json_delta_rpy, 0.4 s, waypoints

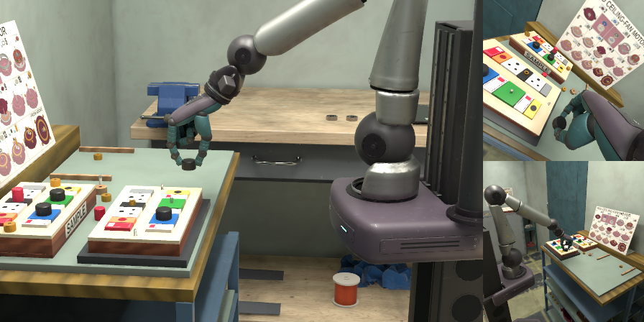R 435 -72 110, 0 -1 -100, 98 -21 0, 12, tips 15 29 124, 15 65 125, 6 45 63, -11 43 56, -22 42 51. Base. Camera 509 1387 547, -12 -95 -29, -99 12 0

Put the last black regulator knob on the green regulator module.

{"arm": {"position": {"x": 32.8, "y": 104.3, "z": -1.4}, "rotation": {"roll": 0.3, "pitch": -0.2, "yaw": -0.2}, "grip": 0.00, "thumb": {"thumb_x": 1.0, "thumb_y": 14.1, "thumb_z": -4.3}, "index": {"index_x": 2.2, "index_y": -13.3, "index_z": -4.0}, "middle": {"middle_x": 0.0, "middle_y": -0.2, "middle_z": 0.2}, "ring": {"ring_x": 0.2, "ring_y": -0.5, "ring_z": 0.2}, "little": {"little_x": 0.6, "little_y": -0.5, "little_z": 0.4}}, "base": {"forward": -0.1, "left": -0.1, "turn_left": 0.0}}
